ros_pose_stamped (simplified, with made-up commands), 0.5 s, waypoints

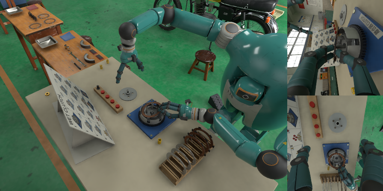R 524 -378 203, -1 -1 -100, -98 -19 1, 126, tips 0 -75 146, 12 74 147, -12 74 147. L 456 -177 89, 64 -74 -20, -14 14 -98, 2, tips 0 9 145, 12 -10 147, -12 -10 146. Base. Camera 863 310 848, -36 -59 -72, -86 51 1
right_pose: {position: {x: 0.5241, y: -0.3776, z: 0.2025}, orientation: {x: 0.771, y: -0.637, z: -0.001, w: 0.009}}
right_gripper: {position: 0.1261}
right_thumb: {thumb_x: 0.0000, thumb_y: -0.0749, thumb_z: 0.1456}
right_index: {index_x: 0.0115, index_y: 0.0737, index_z: 0.1467}
right_middle: {middle_x: -0.0115, middle_y: 0.0737, middle_z: 0.1467}
left_pose: {position: {x: 0.4564, y: -0.1769, z: 0.0893}, orientation: {x: -0.274, y: 0.725, z: -0.594, w: 0.214}}
left_gripper: {position: 0.0020}
left_thumb: {thumb_x: 0.0000, thumb_y: 0.0092, thumb_z: 0.1451}
left_index: {index_x: 0.0115, index_y: -0.0098, index_z: 0.1467}
left_middle: {middle_x: -0.0115, middle_y: -0.0100, middle_z: 0.1464}
base: {forward: 0.0000, left: 0.0000, turn_left: 0.000}

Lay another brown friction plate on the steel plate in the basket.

right_pose: {position: {x: 0.5242, y: -0.3776, z: 0.2024}, orientation: {x: 0.771, y: -0.637, z: -0.001, w: 0.009}}
right_index: {index_x: 0.0115, index_y: 0.0736, index_z: 0.1468}
left_pose: {position: {x: 0.4512, y: -0.1710, z: 0.0942}, orientation: {x: -0.274, y: 0.725, z: -0.594, w: 0.214}}
left_gripper: {position: 0.0172}
left_thumb: {thumb_x: 0.0000, thumb_y: 0.0195, thumb_z: 0.1455}
left_index: {index_x: 0.0115, index_y: -0.0148, index_z: 0.1467}
left_middle: {middle_x: -0.0115, middle_y: -0.0149, middle_z: 0.1463}
base: {forward: 0.0000, left: -0.0002, turn_left: 0.000}
